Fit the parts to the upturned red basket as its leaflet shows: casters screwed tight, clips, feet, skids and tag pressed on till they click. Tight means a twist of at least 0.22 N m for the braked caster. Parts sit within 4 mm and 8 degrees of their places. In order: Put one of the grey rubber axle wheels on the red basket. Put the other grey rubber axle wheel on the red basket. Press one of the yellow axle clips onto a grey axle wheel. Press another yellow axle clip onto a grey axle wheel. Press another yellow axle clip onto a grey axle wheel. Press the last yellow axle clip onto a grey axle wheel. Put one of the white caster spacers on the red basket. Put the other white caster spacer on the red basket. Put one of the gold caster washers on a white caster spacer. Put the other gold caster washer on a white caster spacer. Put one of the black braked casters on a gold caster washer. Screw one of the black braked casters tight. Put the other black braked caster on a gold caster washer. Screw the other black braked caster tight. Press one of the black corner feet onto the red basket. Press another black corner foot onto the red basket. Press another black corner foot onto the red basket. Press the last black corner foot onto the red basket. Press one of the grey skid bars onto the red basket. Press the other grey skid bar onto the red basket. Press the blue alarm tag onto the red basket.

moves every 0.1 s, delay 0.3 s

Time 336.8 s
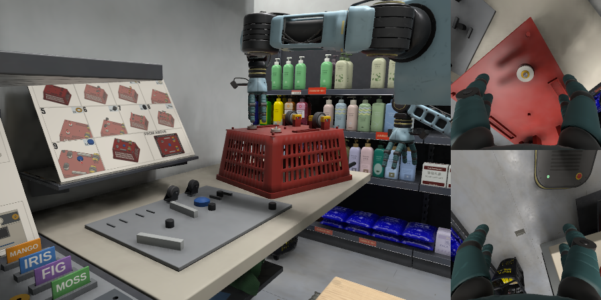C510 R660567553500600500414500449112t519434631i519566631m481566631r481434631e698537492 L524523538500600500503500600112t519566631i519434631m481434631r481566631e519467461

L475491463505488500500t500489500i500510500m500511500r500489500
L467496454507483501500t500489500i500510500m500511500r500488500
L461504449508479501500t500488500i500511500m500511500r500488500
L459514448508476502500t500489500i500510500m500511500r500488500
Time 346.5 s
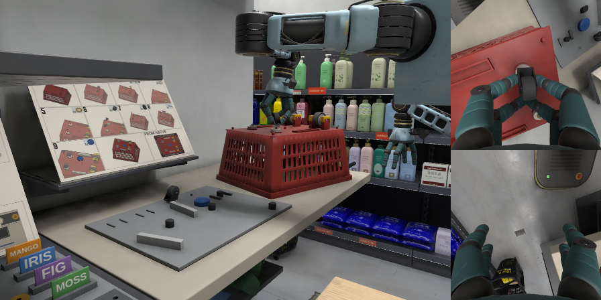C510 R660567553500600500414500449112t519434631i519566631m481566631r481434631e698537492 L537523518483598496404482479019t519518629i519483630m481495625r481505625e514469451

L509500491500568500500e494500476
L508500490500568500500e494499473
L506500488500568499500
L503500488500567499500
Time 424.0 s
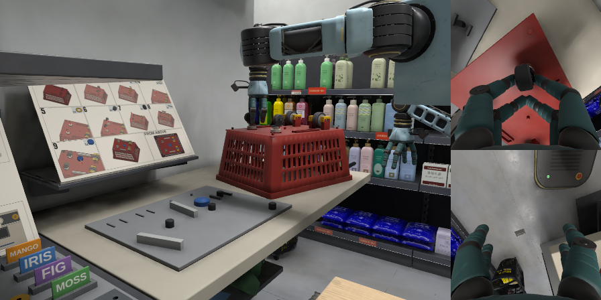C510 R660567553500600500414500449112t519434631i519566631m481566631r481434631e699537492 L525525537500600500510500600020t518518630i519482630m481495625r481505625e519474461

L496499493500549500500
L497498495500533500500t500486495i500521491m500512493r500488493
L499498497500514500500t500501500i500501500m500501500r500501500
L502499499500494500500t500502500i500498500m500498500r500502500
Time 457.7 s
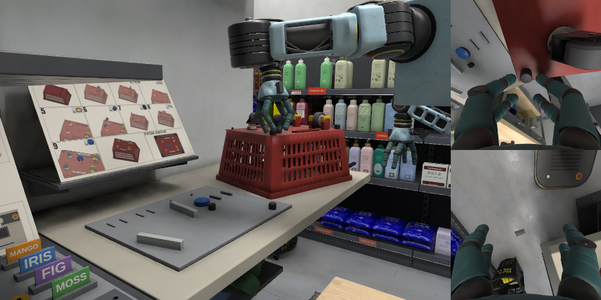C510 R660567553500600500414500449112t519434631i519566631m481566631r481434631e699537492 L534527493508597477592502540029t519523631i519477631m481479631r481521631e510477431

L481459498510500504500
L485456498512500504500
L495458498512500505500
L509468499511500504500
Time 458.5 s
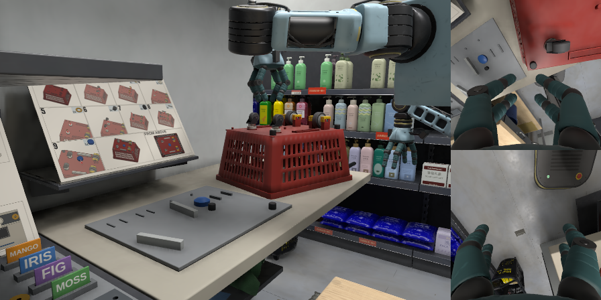C510 R660567553500600500414500449112t519434631i519566631m481566631r481434631e699537492 L529504493502600496592500540030t519523631i519477631m481477631r481523631e510471425

hold
hold
hold
hold
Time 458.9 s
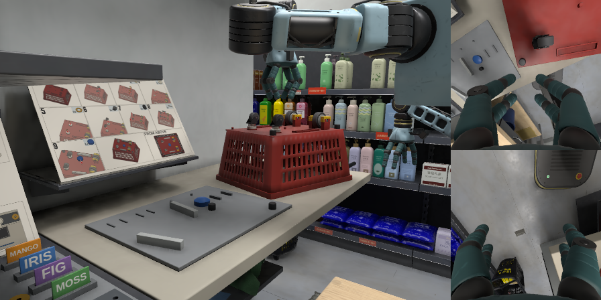C510 R660567553500600500414500449112t519434631i519566631m481566631r481434631e699537492 L537503493500600500592500540030t519523631i519477631m481477631r481523631e510470425

B501496500
B506486500
B512472500
B516459500
B519451500
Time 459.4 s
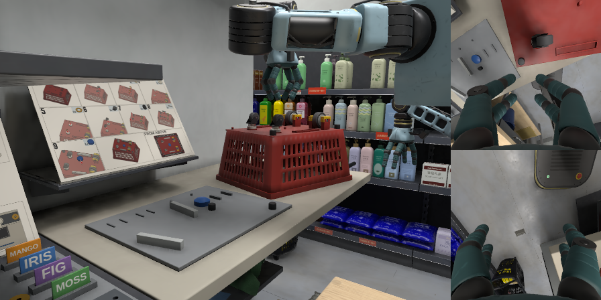C510 R660567553500600500414500449112t519434631i519566631m481566631r481434631e699537492 L537504493500600500592500540030t519523631i519477631m481477631r481523631e510471425

B520449500
B519452500
B516460500
B511473500
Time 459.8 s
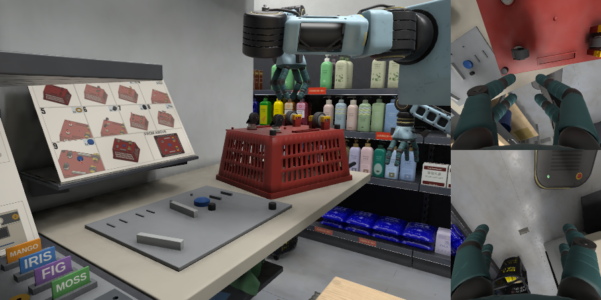C510 R670567567500600500414500449112t519434631i519566631m481566631r481434631e709537506 L548504507500600499592500540030t519523631i519477631m481477631r481523631e520470439

B505488500
hold
hold
hold
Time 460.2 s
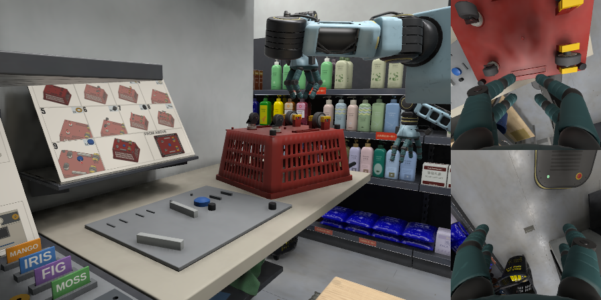C510 R682567582500600499414499449112t519434631i519566631m481566631r481434631e721537521 L560504522500600499592501540030t519523631i519477631m481477631r481523631e532470453

hold
hold
hold
hold
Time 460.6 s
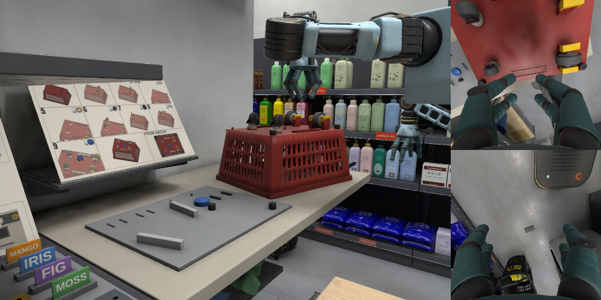C510 R681566581500600500414500449112t519434631i519566631m481566631r481434631e721537521 L559504521500600500592500540030t519523631i519477631m481477631r481523631e532470454

hold
hold
hold
hold
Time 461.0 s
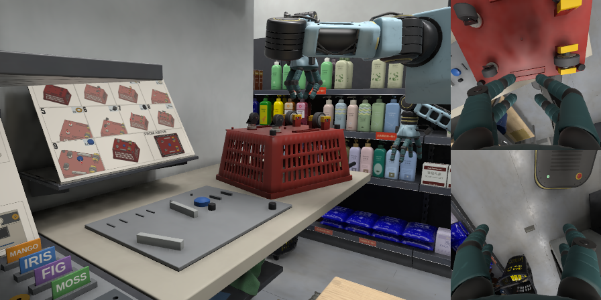C510 R682567582500600500414500449112t519434631i519566631m481566631r481434631e721537521 L560504522500600499592500540030t519523631i519477631m481477631r481523631e532471454

L498501495t500501500m500499500r500501501
L494502488
L487506477r500501500
L481509466
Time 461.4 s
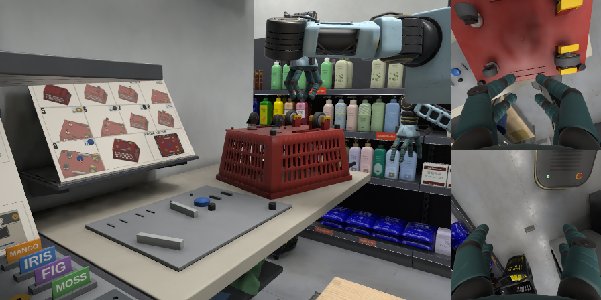C510 R682567582500600500414500449112t519434631i519566631m481566631r481434631e721537521 L559504522500600499592500540030t519523631i519477631m481477631r481523631e532471454

L473514455
L468518447
L465523443
L466526442
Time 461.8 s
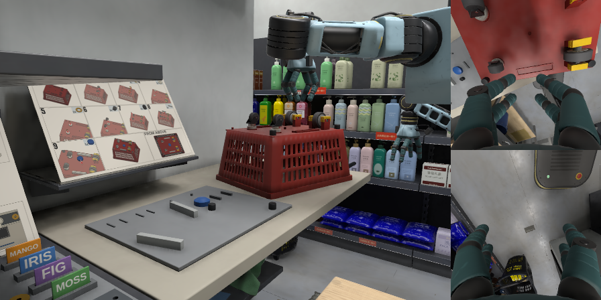C510 R682567582500600500414500449112t519434631i519566631m481566631r481434631e721537521 L555506515500600500592500540031t519524631i519477631m481476631r481524631e533471445

L468530443
L471534443e541490448
L476540445500500501500e540492458
L480545447
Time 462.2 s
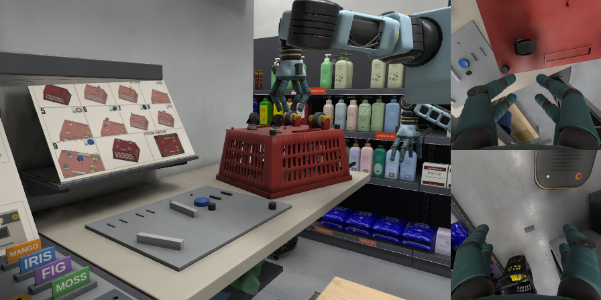C510 R682567582500600500414500449112t519434631i519566631m481566631r481434631e721537521 L543514496501600500592500540031t519524631i519477631m481476631r481524631e542469421

L486549449
L490552451
L493555454
L495555457e514494491
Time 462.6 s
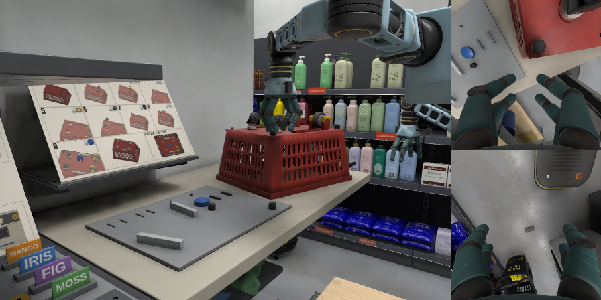C510 R682567582500600500414500449112t519434631i519566631m481566631r481434631e721537521 L533527477500600500592500540031t519524631i519477631m481476631r481524631e556465405

L497551462e507498496
L498544469e501501500
L499533479e498501501
L500522488
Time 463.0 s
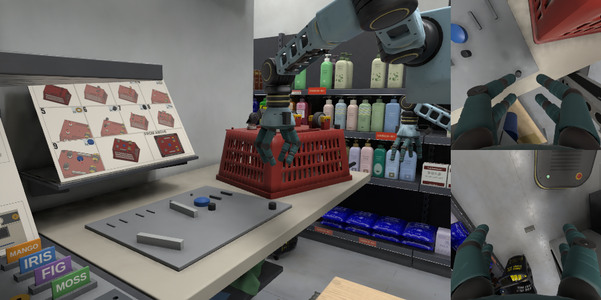C510 R682567582500600500414500449112t519434631i519566631m481566631r481434631e721537521 L530547461500600500592500540031t519524631i519477631m481476631r481524631e563462399

L500512495
L501505498
hold
hold
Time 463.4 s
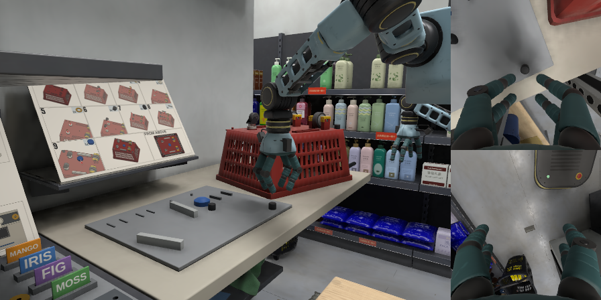C510 R682567582500600500414500449112t519434631i519566631m481566631r481434631e721537521 L529560452500600500592500540031t519524631i519477631m481476631r481524631e563462399

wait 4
L501499501
hold
hold
hold
L501506500
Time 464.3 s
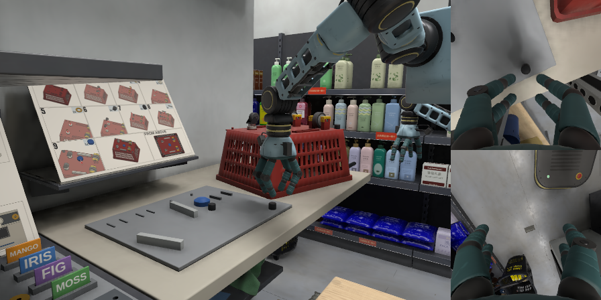C510 R682567582500600500414500449112t519434631i519566631m481566631r481434631e721537521 L529561452500600500592500540031t519524631i519477631m481476631r481524631e563462399

L501513500
L500520499
L500522500
L501520500
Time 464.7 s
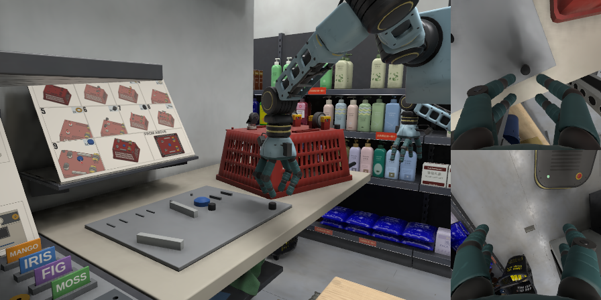C510 R682567582500600500414500449112t519434631i519566631m481566631r481434631e721537521 L529563452500600500592500540031t519524631i519477631m481476631r481524631e562462400

L501516500
L501509500
L501504499
hold
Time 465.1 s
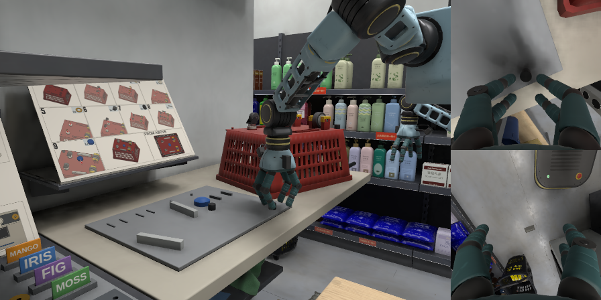C510 R682567582500600500414500449112t519434631i519566631m481566631r481434631e721537521 L529570452500600500592500540031t519524631i519477631m481476631r481524631e558464402

Lt500494500i500506500m500506500r500495500
Lt500488500i500511500m500512500r500489500
Lt500493500i500506500m500506500r500494500
Lt500494498i500510497m500510497r500490498
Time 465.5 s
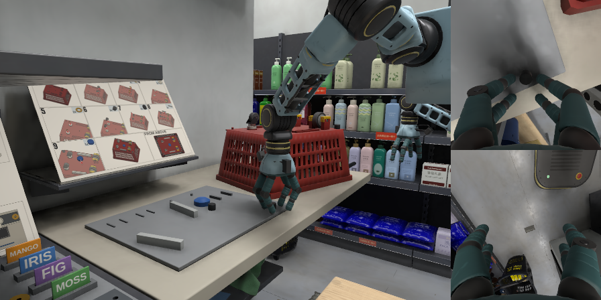C510 R682567582500600500414500449112t519434631i519566631m481566631r481434631e721537521 L529572452500600500592500540031t519524631i519477631m481476631r481524631e557465404

Lt500488494i500521491m500519491r500482492
Lt500481490i500531483m500528484r500472485
Lt500481490m500524486r500476486
Lt500480491i500531483m500519489r500481489
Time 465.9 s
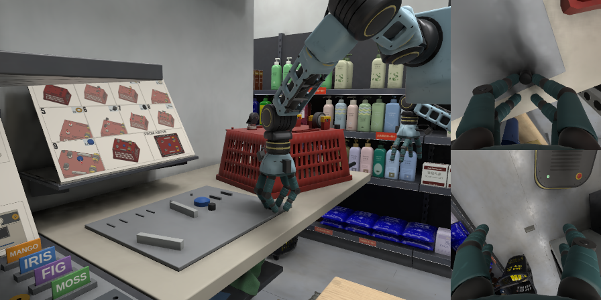C510 R682567582500600500414500449112t519434631i519566631m481566631r481434631e721537521 L529572452500600500592500540016t519516631i519484631m481486630r481514630e557465404

Lt500481492m500518490
hold
hold
hold
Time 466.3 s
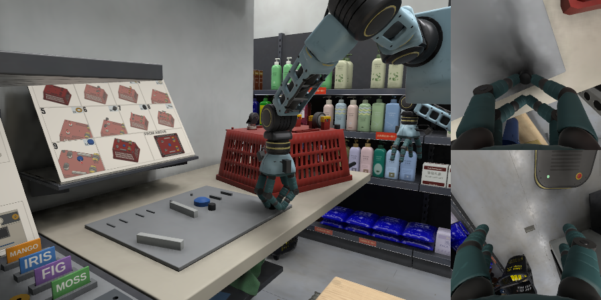C510 R682567582500600500414500449112t519434631i519566631m481566631r481434631e721537521 L529572452500600500592500540013t519513629i519485631m481496626r481506627e557465404

L501493501
L501484503e509499493
L502470509500497500500
L502457516500494500500
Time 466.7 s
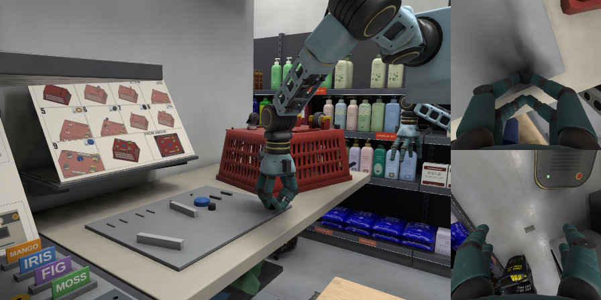C510 R682567582500600500414500449112t519434631i519566631m481566631r481434631e721537521 L529572452500600500592500540013t519514630i519485631m481496627r481506627e557465404

L504444525500489500500
L504436532500486500500e508499494
L506432537500483500500e501502499
L507431540500481500500e492507505
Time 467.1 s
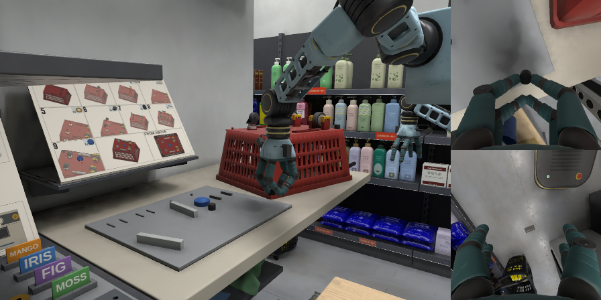C510 R682567582500600500414500449112t519434631i519566631m481566631r481434631e721537522 L529561455500600500590500544013t519514630i519485631m481496627r481506627e561463401

L510433543499479500500e481507513
L513436547499478500500e471510522
L518442552499477500500
L523448556500477500500
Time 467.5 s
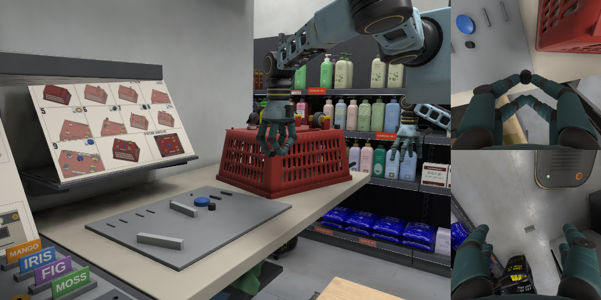C510 R682567582500600500414500449112t519434631i519566631m481566631r481434631e721537522 L531537468499600500579501561013t519514630i519485631m481496627r481506627e562463400

L527456560500476500500
L530462564499475499500
L531469568499475499500
L532475571500475499500
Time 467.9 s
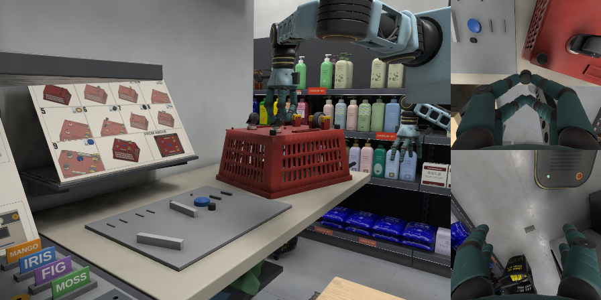C510 R682567582500600500414500449112t519434631i519566631m481566631r481434631e721537521 L537517486498600499559502581013t519514630i519485631m481496627r481506627e551467409

L531482573500474500500e474506588
L531487574500474500500e485502589
L529492575500475501500e495499587
Re500501500 L528496576500476501500e504492582
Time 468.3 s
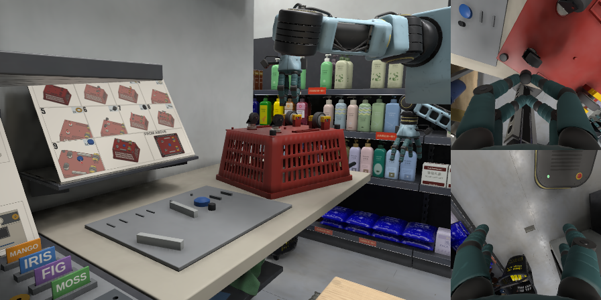C510 R682567582500600500414500449112t519434631i519566631m481566631r481434631e721537521 L547507510500600497533503594013t519514630i519485631m481496627r481506627e535470434

L526500577500476501500e513489577
L525502577501477500500e520483573
L524504577501478500500e527484569
L524506576502479501500t500482492i500532482m500518489
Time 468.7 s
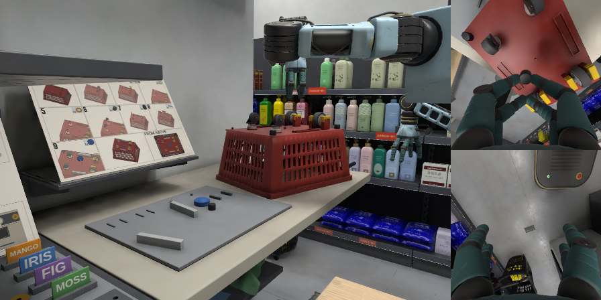C510 R682567582500600500414500449112t519434631i519566631m481566631r481434631e721537521 L557504536500600496503504600013t519514630i519485631m481496627r481506627e533470465

L523512573502481501500
L521518569502483501500
L517527557502486501500
L513532543502489501500
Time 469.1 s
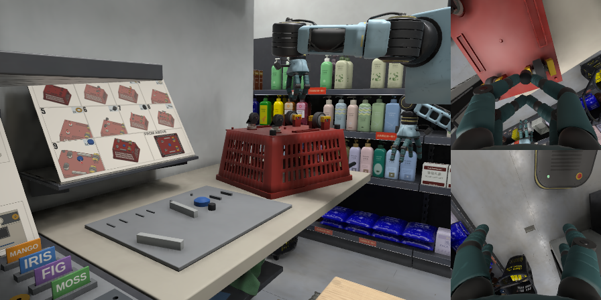C510 R682567582500600500414500449112t519434631i519566631m481566631r481434631e721537521 L565506563502600495477505597013t519514630i519485631m481496627r481506627e541465490

L508530525502493501500
L504524512
L501514504
hold
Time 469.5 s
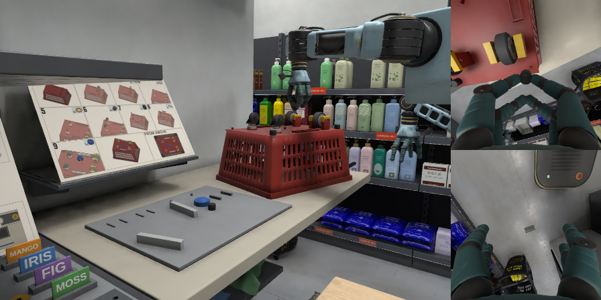C510 R682567582500600500414500449112t519434631i519566631m481566631r481434631e721537521 L571516582502600495462506592013t519514630i519485631m481496627r481506627e556467508

hold
hold
hold
hold
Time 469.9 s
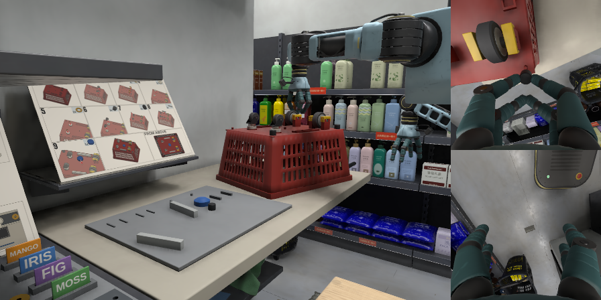C510 R682567582500600500414500449112t519434631i519566631m481566631r481434631e721537521 L571520584502600496460504592013t519514630i519485631m481496627r481506627e559470511

L500500498
L500500497
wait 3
L499505498
L499510497
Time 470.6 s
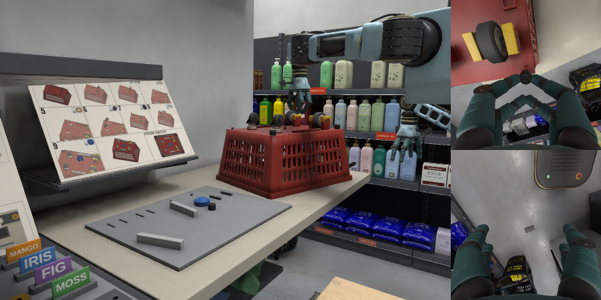C510 R682567582500600500414500449112t519434631i519566631m481566631r481434631e721537521 L571521584502600496460504592013t519514630i519485631m481496627r481506627e558470510

L498514496
L498514496
L498513497
L499511498
